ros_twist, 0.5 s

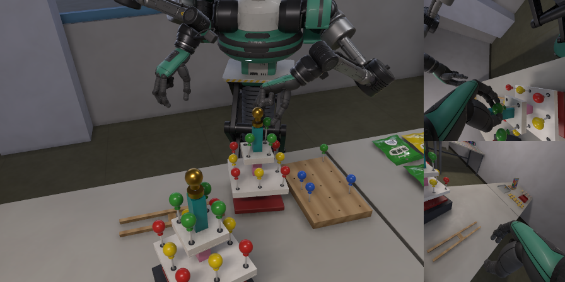R 507 -189 323, 6 6 -100, 70 -71 0, 45, tips 15 17 125, 23 77 125, 7 77 125, -10 41 66, -22 39 59. L 488 69 263, 50 -22 -84, 41 91 0, 18, tips 15 -29 124, 24 -63 125, 6 -61 126, -10 -43 56, -22 -42 51. Base. Camera 1322 111 754, -80 -20 -56, -21 98 -6

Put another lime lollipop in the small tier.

right_twist: {linear: {x: 0.000, y: 0.000, z: 0.000}, angular: {x: 0.00, y: 0.00, z: 0.00}}
right_gripper: {position: 0.045}
right_thumb: {thumb_x: 0.000, thumb_y: 0.000, thumb_z: 0.000}
right_index: {index_x: 0.000, index_y: 0.000, index_z: 0.000}
right_middle: {middle_x: 0.000, middle_y: 0.000, middle_z: 0.000}
right_ring: {ring_x: 0.000, ring_y: 0.000, ring_z: 0.000}
right_little: {little_x: 0.000, little_y: 0.000, little_z: 0.000}
left_twist: {linear: {x: 0.001, y: -0.003, z: -0.013}, angular: {x: 0.05, y: 0.03, z: 0.00}}
left_gripper: {position: 0.003}
left_thumb: {thumb_x: -0.002, thumb_y: 0.002, thumb_z: 0.000}
left_index: {index_x: 0.000, index_y: -0.002, index_z: 0.000}
left_middle: {middle_x: 0.000, middle_y: -0.004, middle_z: 0.000}
left_ring: {ring_x: 0.000, ring_y: 0.000, ring_z: 0.000}
left_little: {little_x: 0.000, little_y: 0.000, little_z: 0.000}
cmd_vel: {linear: {x: 0.000, y: 0.000}, angular: {z: 0.000}}
